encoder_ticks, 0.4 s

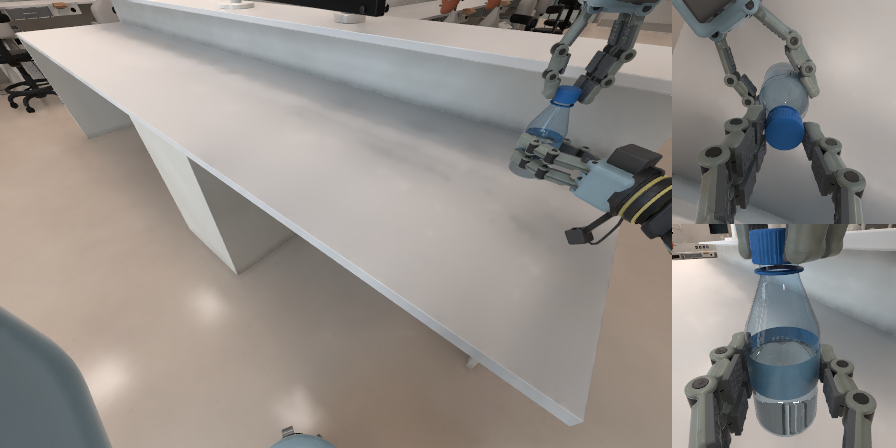R joints 39 -11 43 86 -57 -101, 660 82 129, 43 90 -1, 90 -43 1, 48. L joints 73 -15 34 -5 -105 -137, 660 80 212, 0 0 -100, -50 86 -1, 29. Torso joints 447. Camera 135 55 343, 54 48 -69, 66 -75 0
2493,1919,2538,3029,1405,894,48,2883,1879,2432,1994,852,491,29,447

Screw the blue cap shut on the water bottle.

2503,1923,2523,3033,1394,895,35,2880,1879,2435,1993,851,479,50,447
